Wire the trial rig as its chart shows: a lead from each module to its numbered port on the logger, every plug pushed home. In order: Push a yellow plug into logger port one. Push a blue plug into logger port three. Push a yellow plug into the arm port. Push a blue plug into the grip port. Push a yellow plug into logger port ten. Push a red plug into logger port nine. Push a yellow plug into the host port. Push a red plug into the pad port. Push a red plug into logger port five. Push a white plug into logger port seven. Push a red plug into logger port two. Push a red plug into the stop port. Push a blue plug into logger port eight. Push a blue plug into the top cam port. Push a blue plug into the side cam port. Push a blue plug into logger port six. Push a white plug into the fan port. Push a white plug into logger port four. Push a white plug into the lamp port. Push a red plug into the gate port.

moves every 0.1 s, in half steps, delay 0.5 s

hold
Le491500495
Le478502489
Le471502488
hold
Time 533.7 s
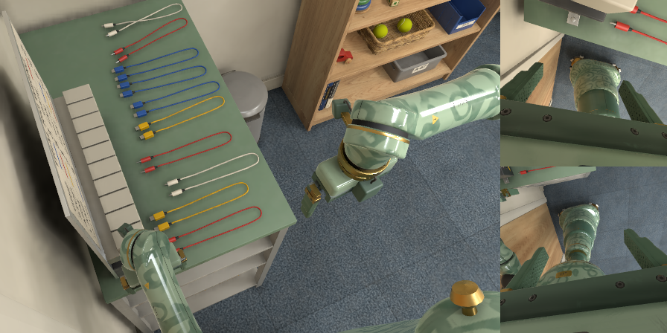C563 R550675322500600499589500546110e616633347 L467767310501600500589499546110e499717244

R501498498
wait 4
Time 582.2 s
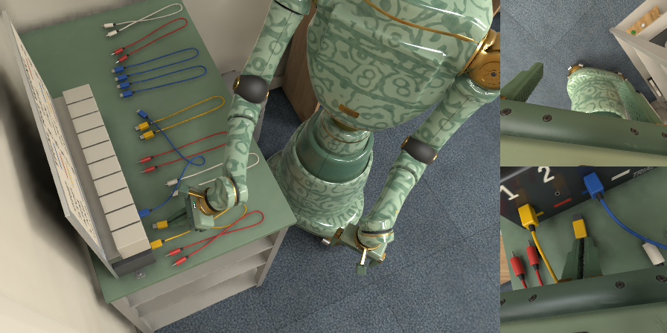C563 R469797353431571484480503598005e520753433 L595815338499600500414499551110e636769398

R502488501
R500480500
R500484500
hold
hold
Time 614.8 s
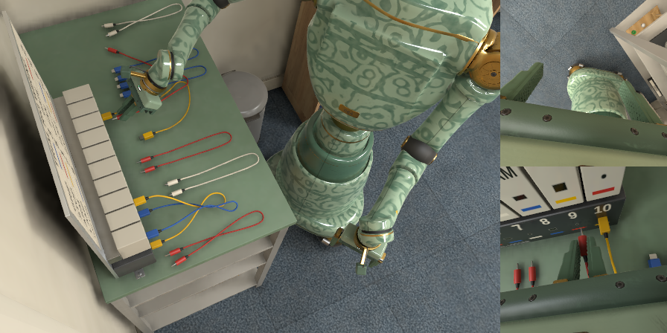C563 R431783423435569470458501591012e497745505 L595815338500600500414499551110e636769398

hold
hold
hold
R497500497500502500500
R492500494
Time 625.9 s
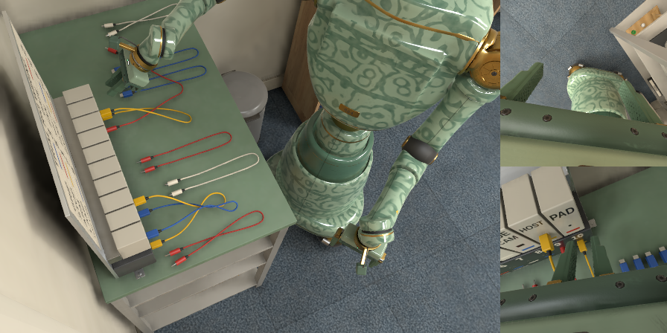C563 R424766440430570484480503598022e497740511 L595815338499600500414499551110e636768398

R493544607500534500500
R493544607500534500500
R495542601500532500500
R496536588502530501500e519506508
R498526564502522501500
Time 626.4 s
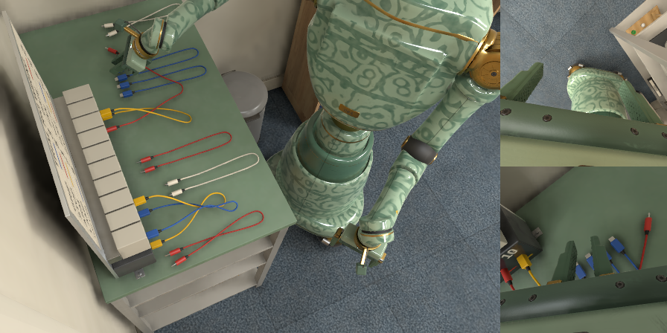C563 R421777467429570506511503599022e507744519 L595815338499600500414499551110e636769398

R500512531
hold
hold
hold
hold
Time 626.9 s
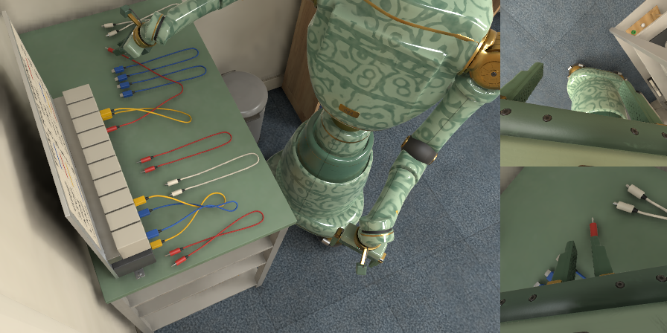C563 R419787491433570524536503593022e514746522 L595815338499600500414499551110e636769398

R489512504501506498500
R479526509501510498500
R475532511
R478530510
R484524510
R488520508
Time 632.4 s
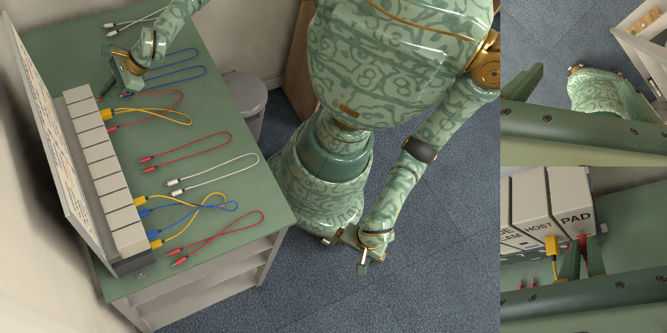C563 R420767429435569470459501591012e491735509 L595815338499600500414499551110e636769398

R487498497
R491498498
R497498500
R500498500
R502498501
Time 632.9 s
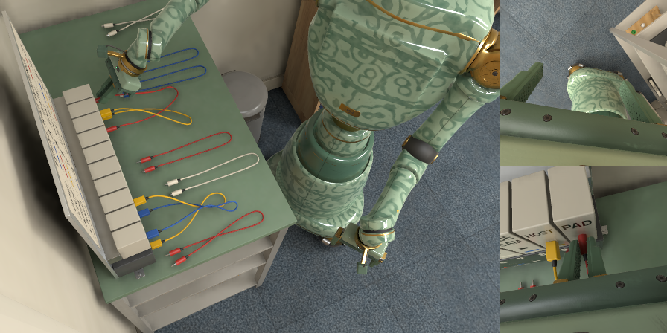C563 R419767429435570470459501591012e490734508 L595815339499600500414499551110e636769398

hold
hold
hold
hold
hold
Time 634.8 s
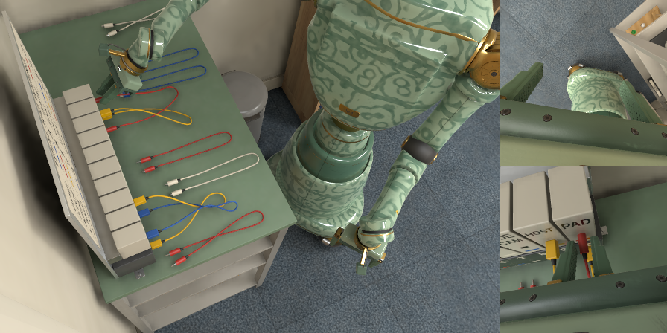C563 R420766429434569469459501591022e491734509 L595815338500600500414499551110e636769398

R561502447
R569510441
R569530441500498500500e508538457
R564554444
R558572450
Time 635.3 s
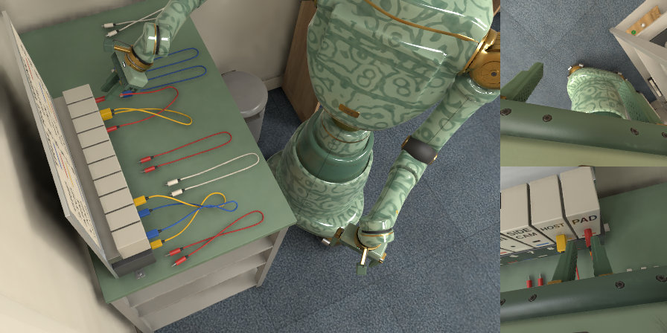C563 R426761427435570469459501591022e490734509 L595815338500600500414499551110e636769398

R557582451500498500500
R555582454
R551574459
R537554471
R517524486
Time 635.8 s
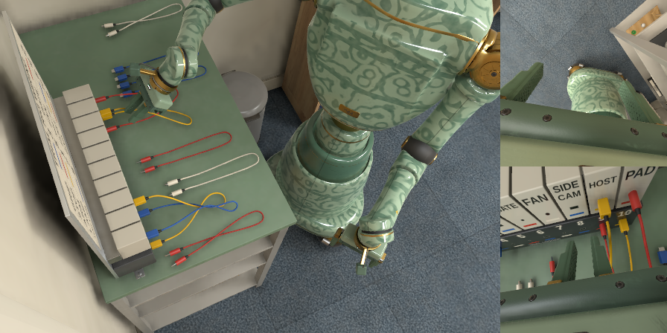C563 R443770412435570469458501591022e494746498 L595815338500600500414499551110e636769398

hold
hold
R500500503
R494508498
R481524492
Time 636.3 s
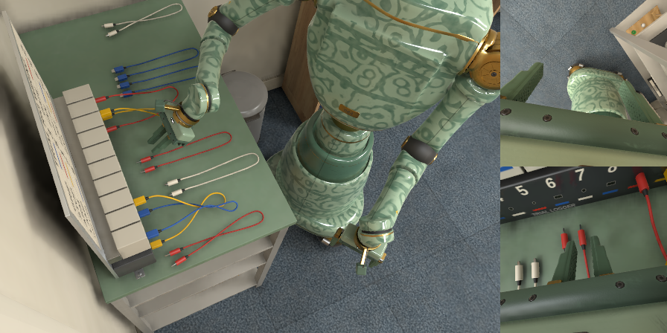C563 R455788402435570469458501591022e502755490 L595815338500600500414499551110e636769398

R475534489
R478532492
R482524493e493496489
R485520493e492496491
R488514495e495498493
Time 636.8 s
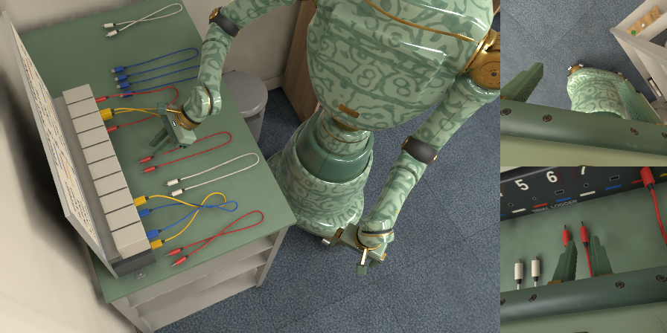C563 R454789402435570469458501591022e502755489 L595815338499600500414499551110e636769398

Re498500496
hold
hold
R502500501500500500479
hold
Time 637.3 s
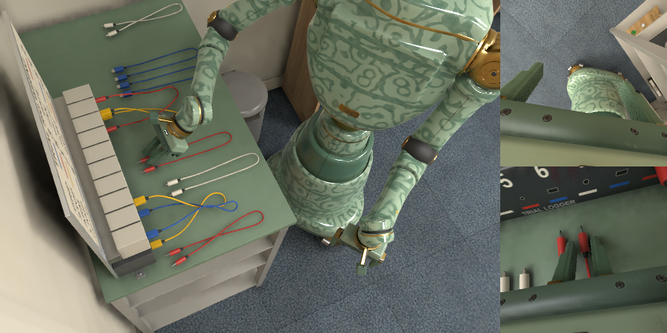C563 R448796399435570469458501591022e500755486 L595815338500600500414499551110e636769398

hold
hold
R500500500
hold
hold
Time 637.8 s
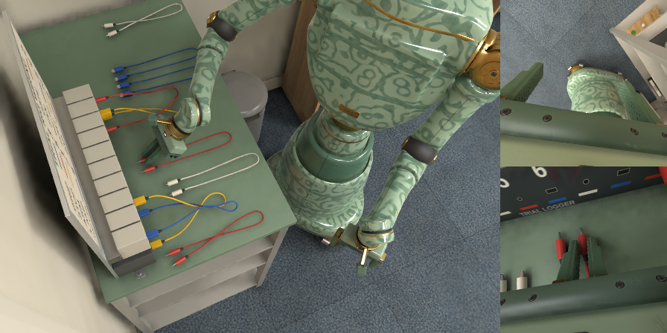C563 R448797399436570469458502591012e500755487 L595815338499600500414499551110e636769398

hold
R506482502
R510466501
R509458492
R507460482
R503460471500502500500
R503460463
R502468460e495500456
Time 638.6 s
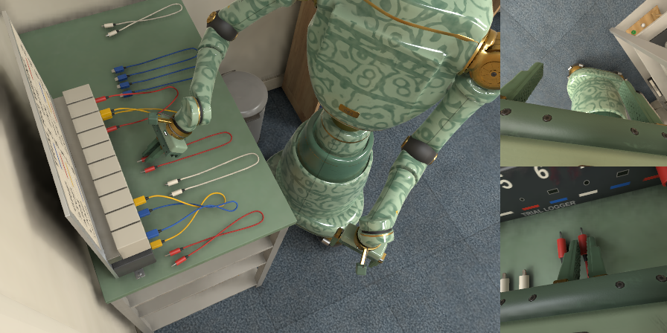C563 R449793400436570469458501591012e500755487 L595815338500600500414499551110e636769398

R502482460
R502500460
R502510457
R502516460
R499516467
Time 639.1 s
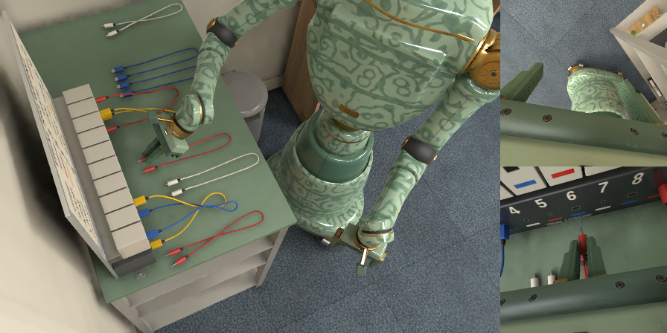C563 R450784392436570470459501591012e500755479 L595815338500600500414499551110e636769398

R491516477
R483512486
R488508492
hold
hold
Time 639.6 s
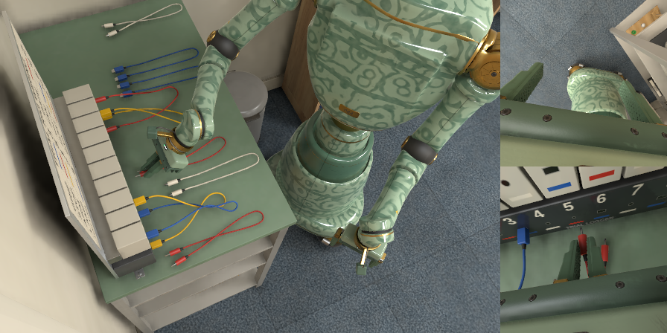C563 R450786382435570470459501591012e501756469 L595815338500600500414499551110e636769398

hold
R496500499
R490500497
R485500495
R485500495
R485498493
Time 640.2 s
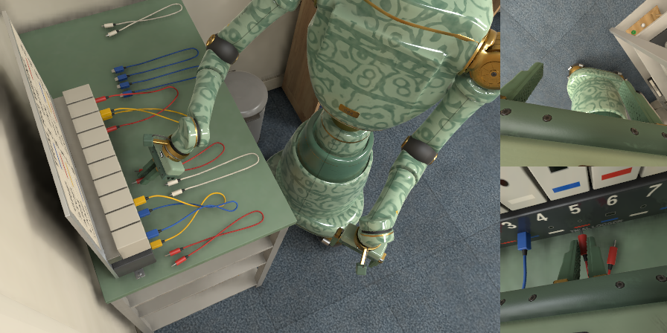C563 R448788380436570469459502591012e501755466 L595815338499600500414499551110e636769398

R485498493
R484500494
R480498493
R480498493
R478500492
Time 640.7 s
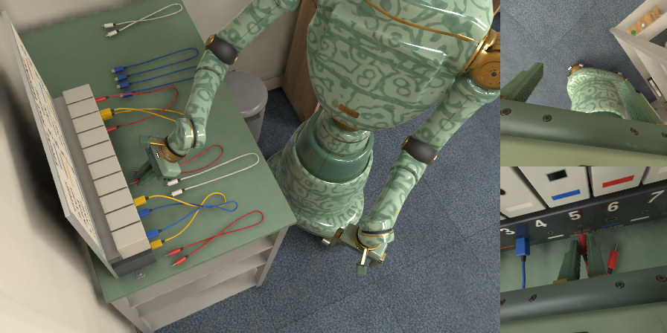C563 R445789378436570469459502591012e500754464 L595815338500600500414499551110e636769398

R480500493
R485498495
R490498497
R494498500
R499498502
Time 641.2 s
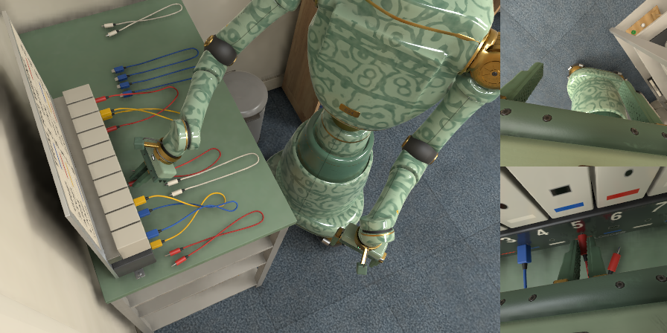C563 R442788377436571470459502591012e499753462 L595815338499600500414499551110e636769398

R503498503
R503498503
hold
R503498503
hold
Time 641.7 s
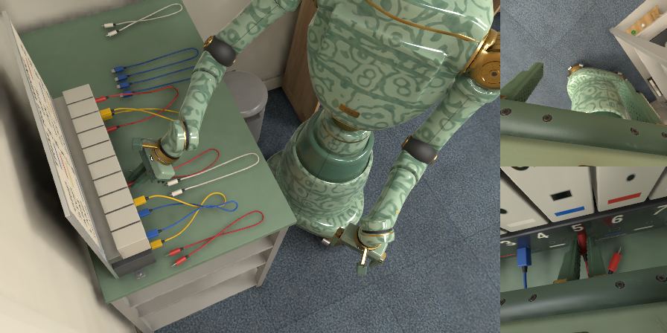C563 R442789377436571470459502591012e499753462 L595815338500600500414499551110e636769398

R503498503500500500510
hold
hold
hold
R502498501
R509484505e495498506
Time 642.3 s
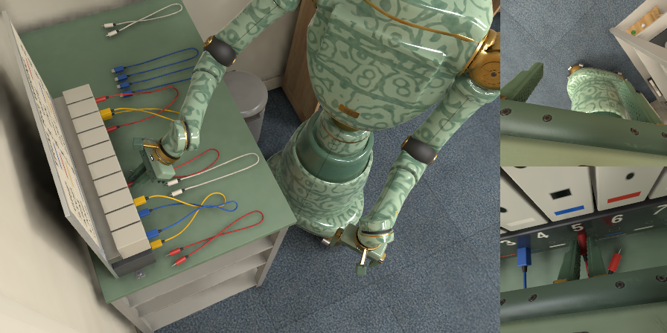C563 R442789377436570469459502591013e499753463 L595815338500600500414499551110e636769398

R518470507e497498510
R523472507
R528484508
R546500510
R564508515500502500500
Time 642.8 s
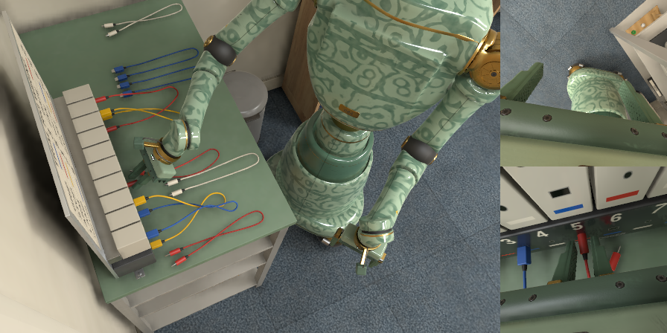C563 R443787378436570469459502591022e499753464 L595815338500600500414499551110e636769398

R585512517
R597516522
R595516521500502500500e548532520
R582514517e542526515
R549508510e526514506
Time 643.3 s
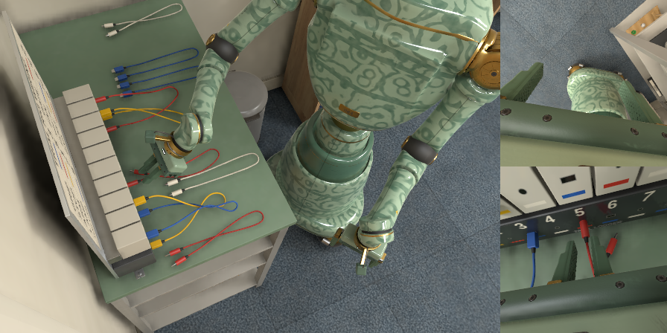C563 R453785380436570469459502591022e503757467 L595815338500600500414499551110e636769398

hold
hold
hold
hold
hold
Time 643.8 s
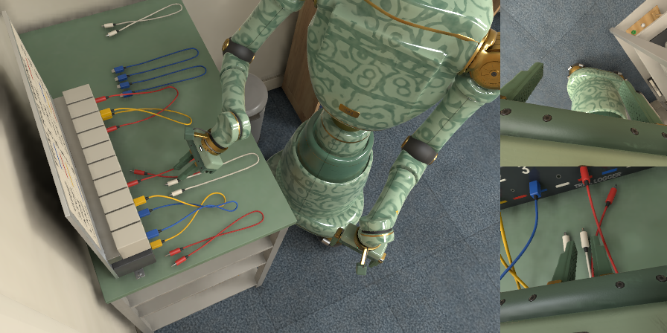C563 R474788385435570470460502592022e513764472 L595815338499600500414499551110e636769398

R500500500
hold
R500500500
hold
R500500500
hold
R494508495500500500495
R481522489
R473530485
R476530488
R482526493
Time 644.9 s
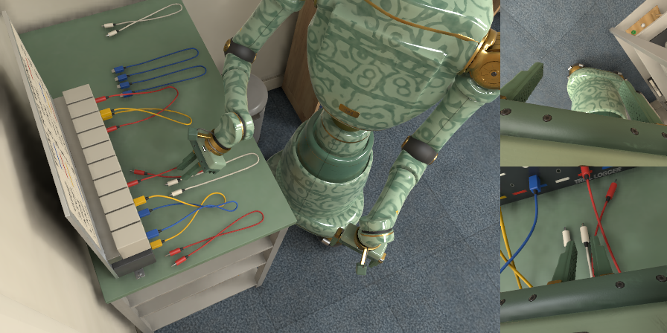C563 R474788385435570470460502592022e513764472 L595815338500600500414499551110e636769398

R485520495
R490514497
hold
hold
R500500500500500500484
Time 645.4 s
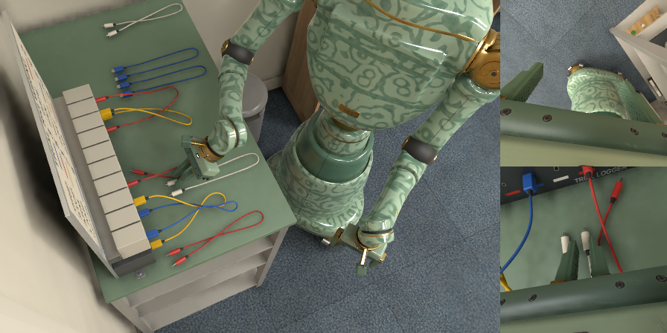C563 R469795382435570471460502592017e511762470 L595815338500600500414499551110e636769398

hold
hold
hold
hold
hold
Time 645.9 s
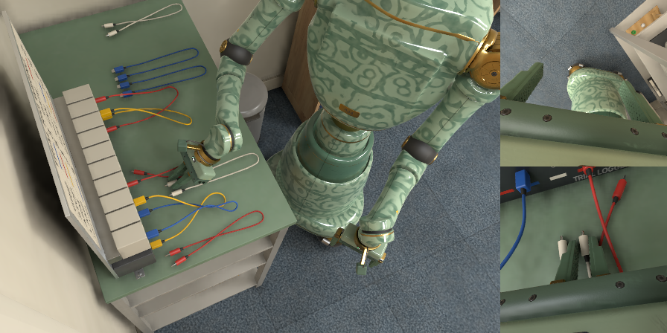C563 R468797381435570470460502592014e511762469 L595815338499600500414499551110e636769398

R513482506
R524464512
R522456514e505504510
R510454513e499500504
R492448512e493496502
R480438514e489494501
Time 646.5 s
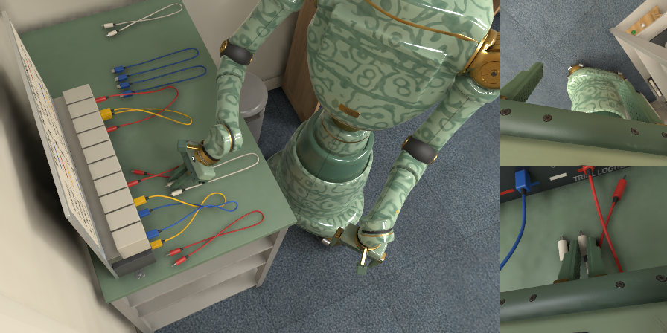C563 R468796382435570470460502592012e511762470 L595815338500600500414499551110e636769398

R470432517e483490499
R465432520
R458444522
R451462527
R442480532
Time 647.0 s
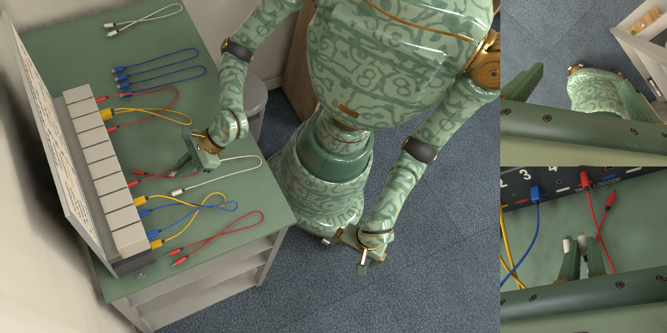C563 R470783385435570470460502592011e510762471 L595815338499600500414499551110e636769398

R435494536
R436510535e464474543
R444526531500498500500
R453546528
R459560523
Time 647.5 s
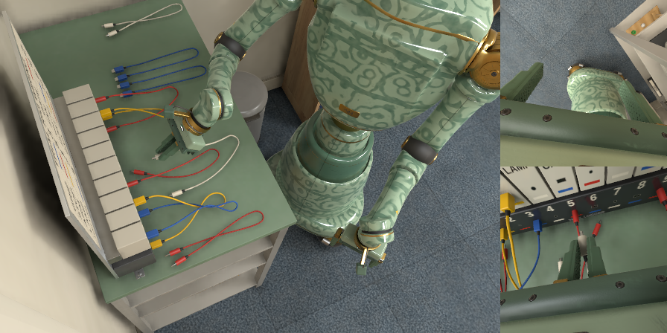C563 R458770391435570470460502592011e505759474 L595815338499600500414499551110e636769398

R466562518
R473554514
R475538505
R477524496
R485512495
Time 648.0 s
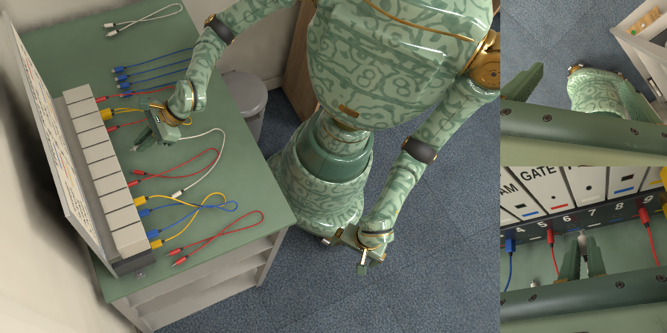C563 R444779399435570470459502591011e498754484 L595815338499600500414499551110e636769398

hold
hold
hold
R494498498
R488498495502502501500
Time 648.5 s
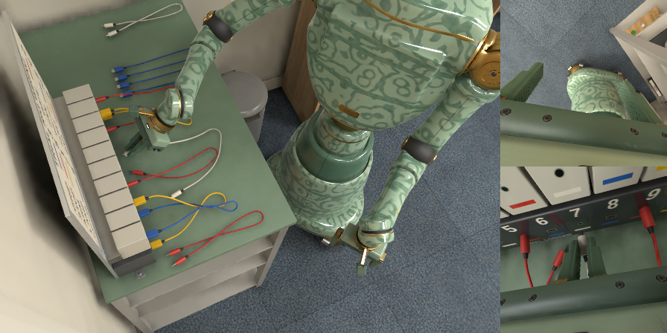C563 R437788399435570470459502591011e498753484 L595815338500600500414499551110e636769398

R485498493
R485498493
R484498494
R482500493
R479500490499500502500
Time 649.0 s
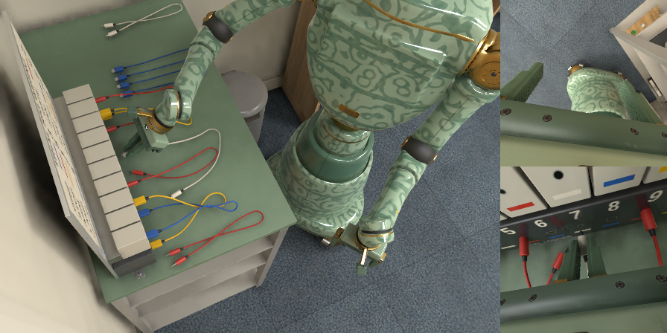C563 R436788399435570470460501591011e497753483 L595815338500600500414499551110e636769398

R477500491
R481500492
hold
R490498497
R494498498
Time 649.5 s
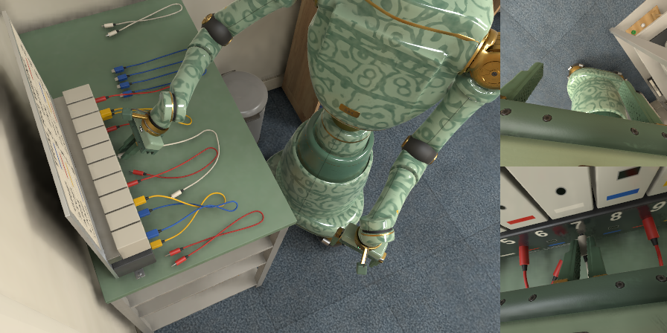C563 R433788398435570471460501592012e496752480 L595815338499600500414499551110e636769398

R498498499
R502498501
hold
R503498500
hold
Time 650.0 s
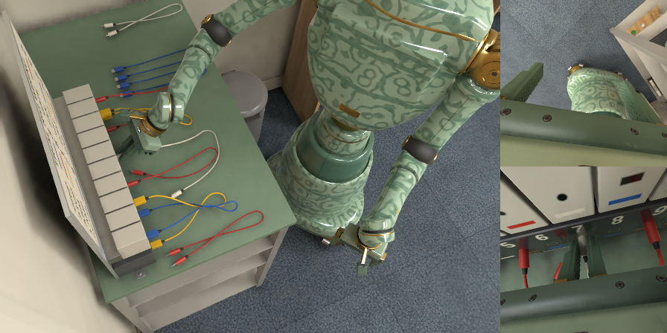C563 R432788398435571471460501592012e496752480 L595815338499600500414499551110e636769398

hold
R502498501500500500510
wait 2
R502500501
R506490502
R513472503
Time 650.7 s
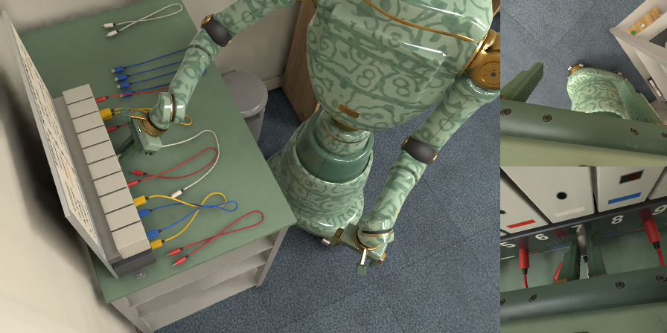C563 R432788398435570471460501592012e496752480 L595815338500600500414499551110e636769398

R520462498e496494507
R522466487498498499500
R529466466
R538460446500496500500
R548452431502494501500
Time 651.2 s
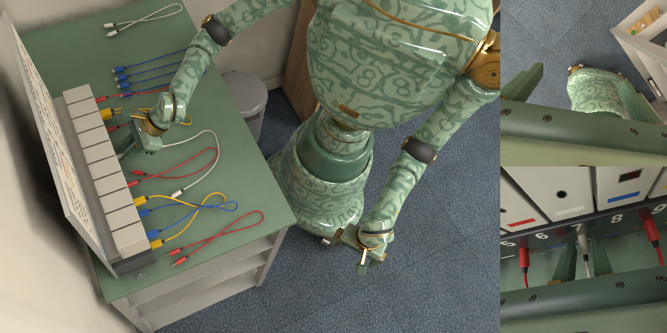C563 R433787398435570471460501592022e497752481 L595815338500600500414499551110e636769398

R555446423500494500500
R557444420500494500500
R556444419500494500500e515496418
R557450417500494500500e516492419
R558460416500494500500
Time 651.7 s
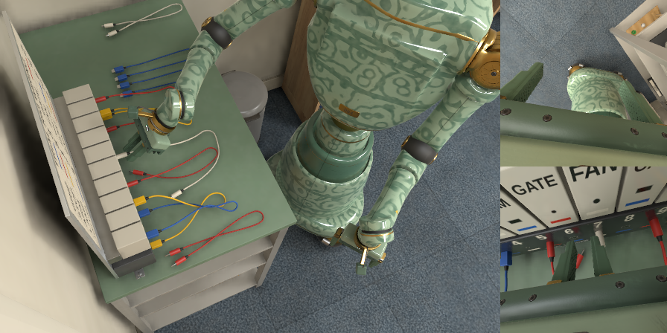C563 R441777390436570469458502591022e498753473 L595815338500600500414499551110e636769398

R560476414500492500500
R562490411500492500500
R562500411500492500500
R561502413500492500500e527478434
R556506422499494502500e524476444
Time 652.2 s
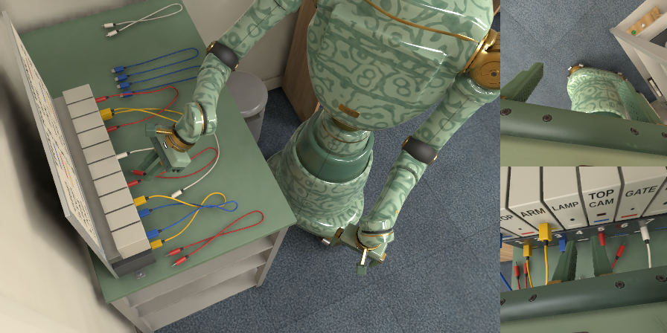C563 R456764369438570465453502588022e503753451 L595815338500600500414499551110e636769398

R547510435497494500500
R536522452498494499500
R524540465
R519560472
R517580477500498500500
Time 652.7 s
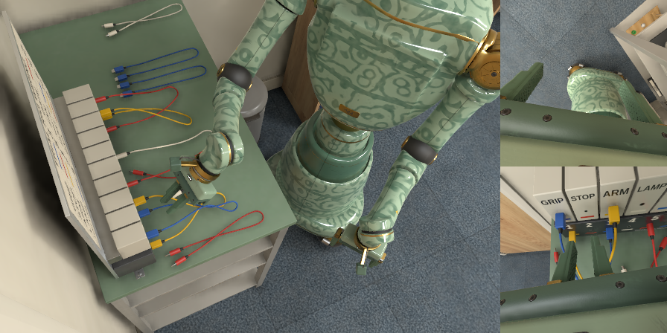C563 R472762346440570462447501585022e511748433 L595815338500600500414499551110e636769398

R516590482
R511588483497496500500
R510566488
R505532497
R502508501
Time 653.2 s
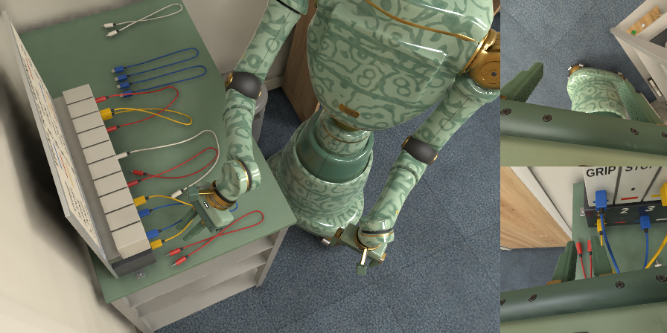C563 R480773334441571460445501584022e516746427 L595815338500600500414499551110e636769398

hold
hold
hold
R488518492501500498497
R477532483
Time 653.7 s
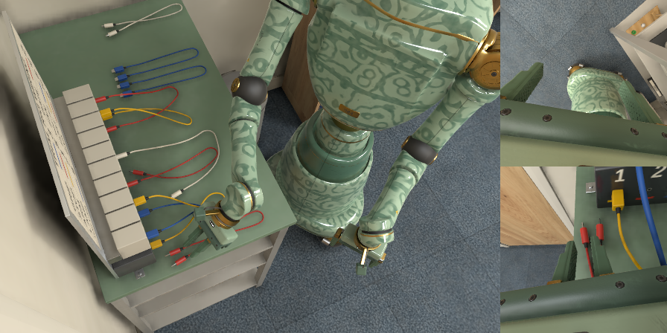C563 R482788331442570459444502583022e519746426 L595815338500600500414499551110e636769398

R476534482
R482528487
R487522491
R488516492
hold
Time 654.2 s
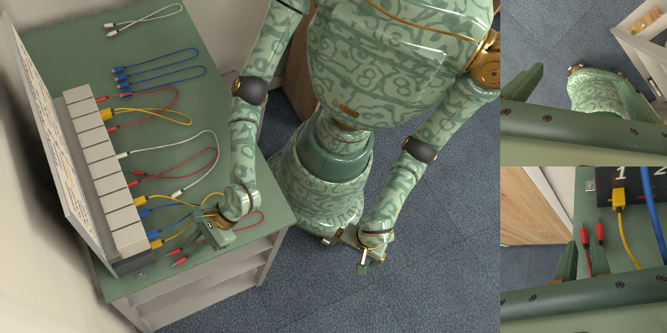C563 R480792329442571459444502583019e519744423 L595815338500600500414499551110e636769398

R498502499
hold
R500500500500500500481
hold
hold
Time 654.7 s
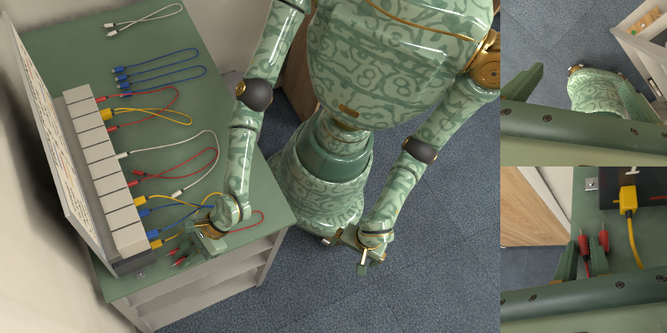C563 R476798327442571459444502583019e521738417 L595815338499600500414499551110e636769398

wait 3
R506476505
R509448511500502500500
R503420518500504500500e467520535
R492406522500504500500
R486398522500506500500
